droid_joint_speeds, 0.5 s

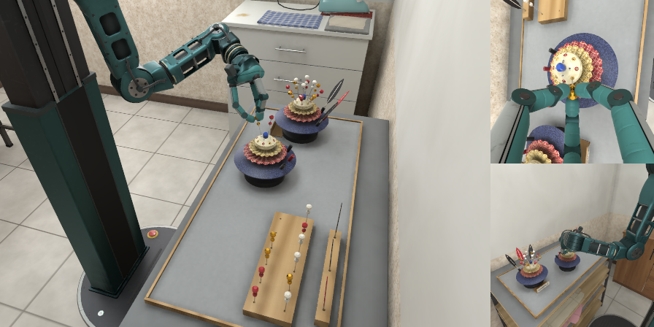R joints -52 2 107 -75 -93 -119, 415 115 172, 40 -42 -81, -73 39 -56, 9, tips 0 -12 152, 11 7 152, -11 6 152. Torso joints 792. Base. Camera 638 -674 675, -24 74 -63, 95 30 -1

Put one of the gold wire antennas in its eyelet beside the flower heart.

[-0.02, 0.00, 0.02, -0.01, -0.02, -0.02, 0.89, 0.000, -0.011, 0.002, 0.011, 0.007, 0.003, -0.010, 0.007, 0.003, 0.000, 0.000, 0.000, 0.000]
